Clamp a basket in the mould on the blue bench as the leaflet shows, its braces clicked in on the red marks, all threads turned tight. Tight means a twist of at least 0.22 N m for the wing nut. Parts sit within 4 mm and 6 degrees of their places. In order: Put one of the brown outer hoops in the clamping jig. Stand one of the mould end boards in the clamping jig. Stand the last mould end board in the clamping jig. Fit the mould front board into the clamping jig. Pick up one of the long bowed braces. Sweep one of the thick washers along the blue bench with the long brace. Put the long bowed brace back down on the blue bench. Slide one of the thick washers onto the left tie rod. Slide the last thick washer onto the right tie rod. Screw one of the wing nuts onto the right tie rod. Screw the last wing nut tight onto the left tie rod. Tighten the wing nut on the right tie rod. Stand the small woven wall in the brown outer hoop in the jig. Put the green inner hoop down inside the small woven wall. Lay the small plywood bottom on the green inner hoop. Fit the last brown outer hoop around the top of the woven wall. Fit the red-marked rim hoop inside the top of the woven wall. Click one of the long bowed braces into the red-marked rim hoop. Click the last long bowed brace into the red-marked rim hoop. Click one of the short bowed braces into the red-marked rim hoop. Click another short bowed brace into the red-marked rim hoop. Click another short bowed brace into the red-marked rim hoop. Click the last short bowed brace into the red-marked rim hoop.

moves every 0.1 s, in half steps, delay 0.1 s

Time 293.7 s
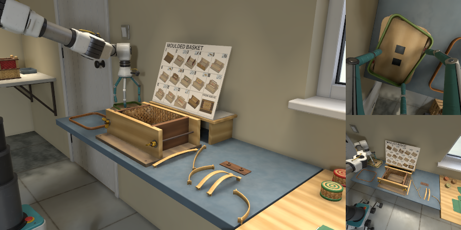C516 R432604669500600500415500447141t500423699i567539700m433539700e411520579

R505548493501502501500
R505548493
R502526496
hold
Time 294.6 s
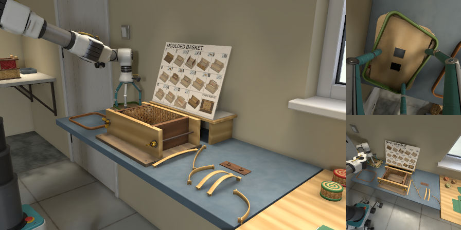C516 R433611668500600501415500448142t500423699i567539700m433539700e409523580

Rt500488500i511506500m490506500
hold
Rt500492499i504504499m495504499
Rt500491498i504505498
Rt500490498i504506498m496505499
Rt500489497m495506498
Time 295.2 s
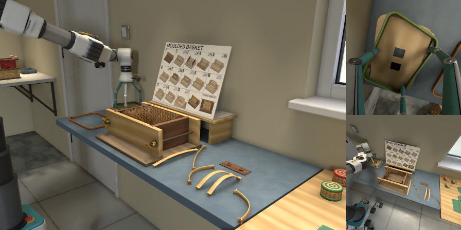C516 R433611668500600501415500448160t500415701i576541701m423541701e409523580

Rt500488497i505508498m495507498
Rt500487496i505509497m495508497
Rt500486496i506509497m495509497
Rt500485495i506510497m495510497
R497494497t500484495i507511497m494511497
R496470493500504500500t500483494i507512496
R497440484500510500500t500482494m494512497
R496412463500524500500t500481493i507513495m493513496
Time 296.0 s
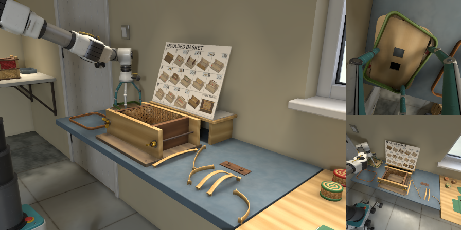C516 R433610668500600501414500448160t500415701i577541701m423542701e410523579

R495400437499540501500t500480493i508514495
R495402413499552501500t500479492m493514495
R496410399499558501500t500477492i508515495m492514495
R495422389499562501500t500476492i509516495m492515495
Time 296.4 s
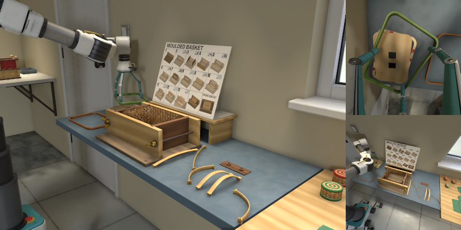C516 R433593657500600501405500470160t500415701i577542700m423542701e420521567

R492432383498566504500t500475491
R493442378498568504500i509517494m491516494
R496450375498570504500t500474491i510518494m491517494
R499458372497572503500i510519494e538484383
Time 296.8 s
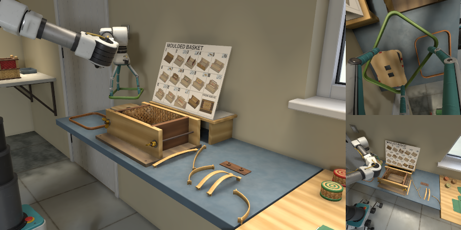C516 R433582637499600501400499509160t500415701i577542700m423542700e429523548

R500466371496576504500t500473491m490518494e534476379
R507470370496580504500i510520493m490519493e527476377
R512476369496582504500t500473490e515484376
R521480371496586504500i508520493m492519494
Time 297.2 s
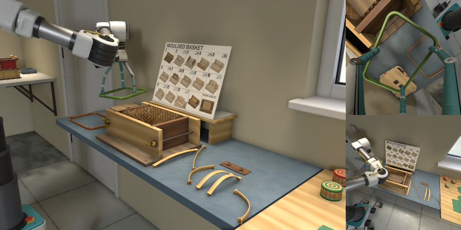C516 R433577618498600501411498546163t500416702i579543700m421543700e435521527

R531482373496590504500i508520493
R544484378496592504500i508520493m492519494
R556486383494594503500i508520493
R568488391494596503500m493519494
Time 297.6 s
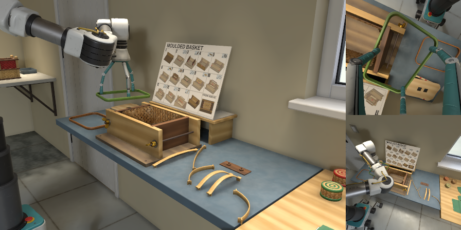C516 R440574593496600500452498588163t500417702i579544699m421544699e436517505

R579492397496596501500i507520494
R589498404496596501500i507521494
R597506411494594503500m493519494
R602514419494594503500
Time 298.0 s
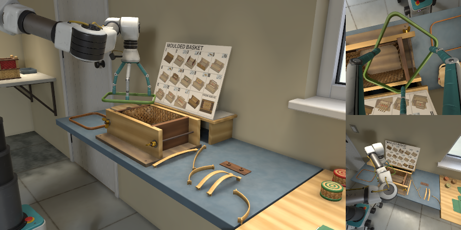C516 R454573576495600500507500600163t500418702i579545699m421545699e434511489

R602522425493592501500m493519494
R600534429494594500500
R592544434494588500500
R564534454496564498500i506521494m493519494
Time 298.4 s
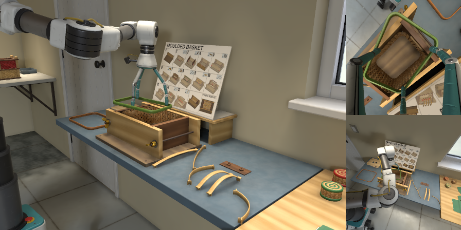C516 R472578563493600500559504581163t500418702i579545699m421545699e432509482

R532518476
R507502493499510499500
Ri506521493
R496496501m494519494
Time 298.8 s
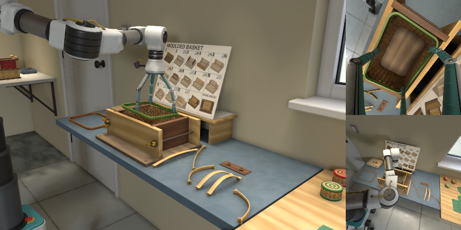C516 R478582558493600500575505566163t500418702i579545700m421545699e432509481

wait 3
R496496501
hold
Ri505521494m495519495
hold
hold
R494506505499500499500
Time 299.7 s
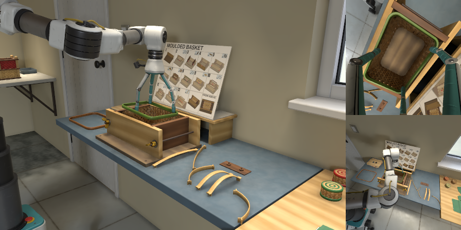C516 R478582559493600500574505567163t500418702i579546699m421545699e432509482

R492514509497500497500i505520494
R491514508
R496506504m496519495
R506500500
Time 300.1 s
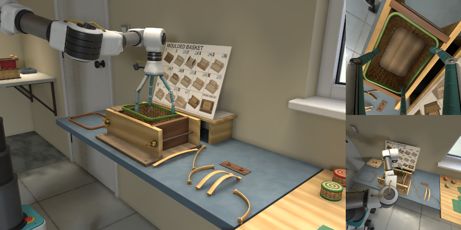C516 R477584560495600498575505566163t500418702i579546699m421545700e432511483

R514498498
R513498499
R507500499499500499500
R497502500499500496500
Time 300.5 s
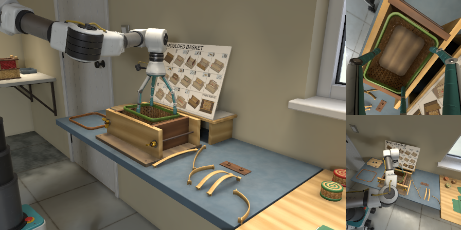C516 R480584560494600498575505566163t500418702i579546699m421545700e432511484

R493504498499500493500m497519495
R492506500500500492500
R492506500500500492500
R494506500502500493500
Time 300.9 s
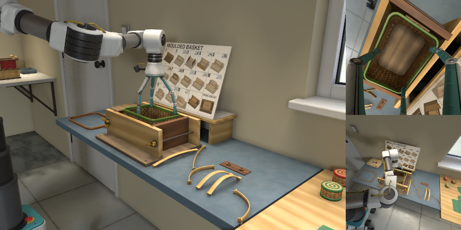C516 R479586559498600498575503566163t500418702i579546699m421545700e432511483

R494506500
R493504501503500497500i504520495
R492504500
R493502501
